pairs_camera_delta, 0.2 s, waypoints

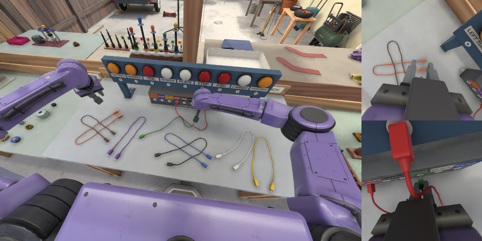R 113 -80 736, 8 6 100, 99 12 -8, 12. L -424 -132 611, -27 13 95, 84 -45 30, 30. Base. Head 7 56. Camera 624, 0 -56 -83

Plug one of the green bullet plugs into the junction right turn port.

R: position x=+2 y=-8 z=+6 rotation rx=+0.1 ry=+0.0 rz=-0.1 grip=-12 | L: position x=+0 y=+0 z=+0
